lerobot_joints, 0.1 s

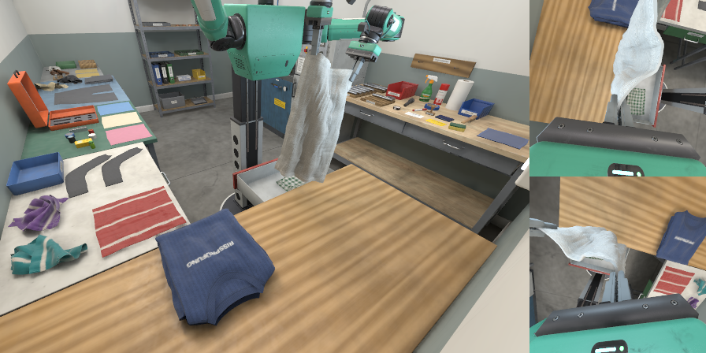R joints 127 33 -107 108 -59 86 43, 506 -117 1443, -1 0 -100, 43 -90 0, 3. L joints 94 39 -84 109 104 -74 -20, 540 60 1345, 0 -41 -91, -100 0 0, 3. Torso joints 905. Base. Camera 1131 -772 1555, -66 49 -58, 58 81 3
{"right_j1.pos": 127.2, "right_j2.pos": 33.4, "right_j3.pos": -107.0, "right_j4.pos": 107.6, "right_j5.pos": -59.3, "right_j6.pos": 86.2, "right_j7.pos": 43.0, "right_grip.pos": 3, "left_j1.pos": 94.4, "left_j2.pos": 38.9, "left_j3.pos": -84.5, "left_j4.pos": 108.9, "left_j5.pos": 104.1, "left_j6.pos": -73.6, "left_j7.pos": -20.0, "left_grip.pos": 3, "t1.pos": 905.4, "forward.pos": 0.0, "left.pos": 0.0, "turn_left.pos": 0.0}

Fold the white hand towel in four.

{"right_j1.pos": 125.8, "right_j2.pos": 33.5, "right_j3.pos": -105.8, "right_j4.pos": 108.1, "right_j5.pos": -60.5, "right_j6.pos": 86.6, "right_j7.pos": 35.5, "right_grip.pos": 1, "left_j1.pos": 96.5, "left_j2.pos": 39.0, "left_j3.pos": -85.1, "left_j4.pos": 109.6, "left_j5.pos": 104.3, "left_j6.pos": -76.6, "left_j7.pos": -19.0, "left_grip.pos": 1, "t1.pos": 904.9, "forward.pos": 0.0, "left.pos": 0.0, "turn_left.pos": 0.0}
